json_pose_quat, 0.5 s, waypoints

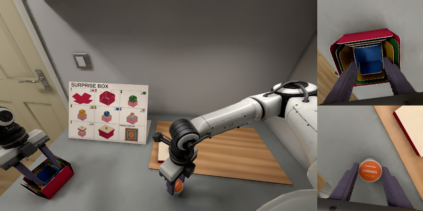R 319 -215 50, -1 0 -100, 25 -97 0, 50. L 589 188 60, -18 -14 -97, 62 -79 0, 58. Base. Camera 147 -44 554, 72 -41 -56, -50 -87 0
{"right": {"position": [0.319, -0.215, 0.050], "rotation": [0.001, -0.992, -0.129, 0.002], "gripper": 0.050}, "left": {"position": [0.589, 0.188, 0.060], "rotation": [0.037, 0.939, 0.325, -0.106], "gripper": 0.058}, "base": [0.000, 0.000, 0.000]}

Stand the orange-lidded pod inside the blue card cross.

{"right": {"position": [0.319, -0.215, 0.049], "gripper": 0.048}, "left": {"position": [0.593, 0.194, 0.093], "rotation": [0.002, 0.947, 0.322, -0.005]}}
